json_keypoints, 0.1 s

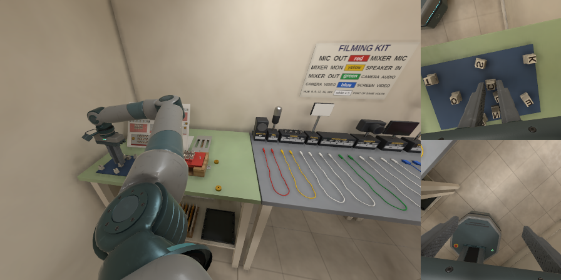R 514 -95 257, 0 0 -100, 0 -100 0, 128. L -30 842 39, 0 0 -100, -74 67 0, 23. Base. Head 60 31. Camera 99 81 527, 43 74 -51, 86 -50 0
{"right": {"points": [513.8, -95.4, 377.3, 513.7, -21.5, 257.2, 513.5, -169.5, 257.3]}, "left": {"points": [-30.0, 841.9, 158.9, -46.0, 856.4, 39.0, -14.3, 827.8, 38.9]}, "base": [0.0, 0.0, 0.000], "head": [1.045, 0.535]}

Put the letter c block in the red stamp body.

{"right": {"points": [513.9, -95.6, 377.2, 513.9, -21.5, 257.2, 513.8, -169.5, 257.1]}, "left": {"points": [-29.9, 842.5, 147.9, -46.3, 856.7, 27.9, -14.4, 828.3, 27.8]}}
